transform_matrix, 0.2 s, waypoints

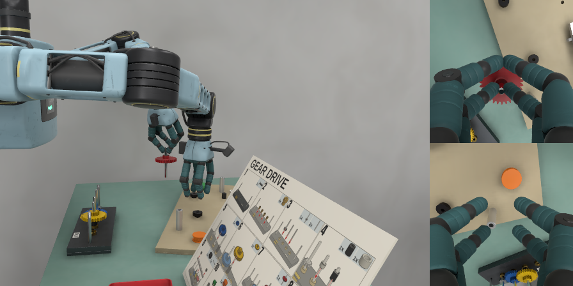R 473 -70 140, -1 0 -100, -56 -83 1, 27, tips 19 -22 131, 19 21 131, -19 21 131, -19 -21 131. L 423 110 224, 24 29 -93, 79 -61 1, 0, tips 19 8 129, 19 -5 128, -19 -10 131, -19 10 131. Base. Camera 275 -947 424, 26 95 -17, 97 -26 3
right matrix: 0.830 -0.558 -0.015 0.473 -0.558 -0.830 0.003 -0.070 -0.014 0.005 -1.000 0.140; gripper: 0.027; thumb: 0.019 -0.022 0.131; index: 0.019 0.021 0.131; middle: -0.019 0.021 0.131; ring: -0.019 -0.021 0.131
left matrix: 0.566 0.789 0.238 0.423 0.733 -0.614 0.292 0.110 0.376 0.009 -0.926 0.224; gripper: 0.000; thumb: 0.019 0.008 0.129; index: 0.019 -0.005 0.128; middle: -0.019 -0.010 0.131; ring: -0.019 0.010 0.131
base: 0.000 0.000 0.000

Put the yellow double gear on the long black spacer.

right matrix: 0.831 -0.557 -0.007 0.473 -0.557 -0.831 0.003 -0.070 -0.007 0.002 -1.000 0.139; thumb: 0.019 -0.021 0.130; index: 0.019 0.022 0.131
left matrix: 0.193 0.978 0.074 0.351 0.906 -0.206 0.369 0.068 0.376 -0.004 -0.927 0.219; thumb: 0.019 0.004 0.127; index: 0.019 0.001 0.125; middle: -0.019 0.003 0.124; ring: -0.019 -0.002 0.125
